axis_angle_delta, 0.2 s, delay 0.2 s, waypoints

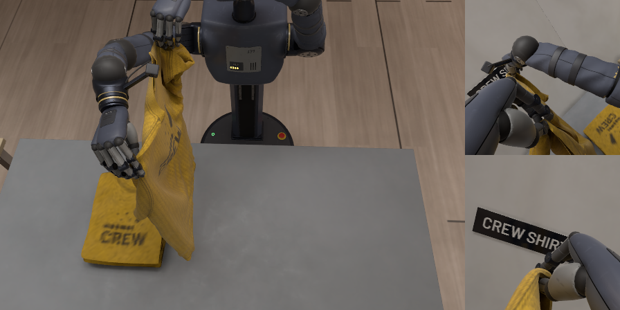R 743 -186 1463, 59 37 -72, 79 -9 61, 0, tips 16 39 125, 22 49 125, 8 49 126, -12 47 122, -28 49 109. L 386 -185 1462, 33 -18 -93, -87 33 -37, 0, tips 12 -44 123, 24 -52 126, 4 -56 125, -12 -49 122, -28 -50 109. Base. Camera 1087 54 2179, -48 -6 -88, -5 100 -4

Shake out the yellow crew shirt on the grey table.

right position: 0.0 0.0 -0.2; rotation: 0.05 -0.76 -0.64 0.4; thumb: 0.4 3.5 -1.7; index: -0.4 -1.9 -0.9; middle: -0.3 -1.0 -0.6; little: 0.0 0.1 0.0
left position: 0.0 0.0 -0.2; thumb: 0.7 -2.6 -1.3; index: -0.4 1.7 -0.8; middle: 0.0 0.7 -0.3; ring: 0.0 -0.1 0.0
